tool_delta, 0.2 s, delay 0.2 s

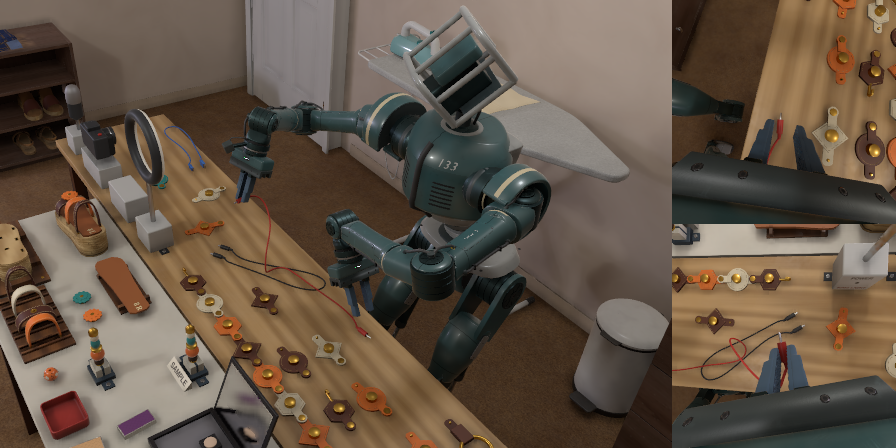R -191 1039 1535, -24 93 -28, -76 0 65, 10. L 121 1135 1226, 28 87 -41, -82 -1 -57, 28. Base. Camera 1211, 3 59 81, 100 -5 0

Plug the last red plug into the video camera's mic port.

R500499500500500500490 L483500524507501490500 B500500500
